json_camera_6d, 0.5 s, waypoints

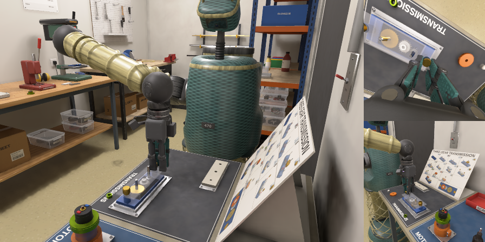R -68 127 753, -1 95 31, 20 -31 93, 18. Camera 429, 1 -95 -32
{"arm": {"position": [-0.068, 0.127, 0.753], "rotation": [-0.979, -0.075, 0.190, 0.204, -0.305, 0.930], "gripper": 0.018}}

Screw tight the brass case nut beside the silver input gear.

{"arm": {"position": [-0.069, 0.128, 0.749], "rotation": [-0.932, -0.122, 0.340, 0.361, -0.290, 0.886], "gripper": 0.007}}
